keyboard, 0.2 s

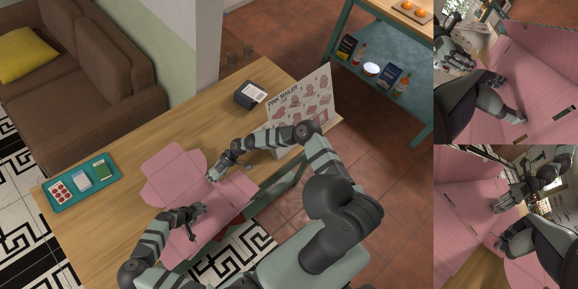R 45 1235 632, -19 98 7, -68 -8 -73, 0, tips 13 24 103, 17 34 102, 4 34 103, -10 38 102. L -22 1287 488, 1 100 2, -67 2 -75, 80, tips 13 7 103, 18 -86 105, 3 -86 105, -10 -87 102. Base. Camera 2120, 4 83 55, 100 -5 0

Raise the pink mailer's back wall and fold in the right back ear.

L> x15
